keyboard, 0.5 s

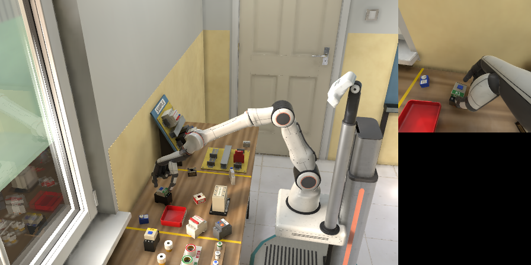R -212 1125 1479, -19 91 -38, -90 0 44, 36, tips 22 27 177, 21 107 178, 9 62 105, -14 57 94, -31 55 84. Camera 1215, -2 49 87, 100 3 0

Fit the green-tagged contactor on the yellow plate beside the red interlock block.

> a4 f16 s6 x13 thumb 0 5 0 index 0 -9 0
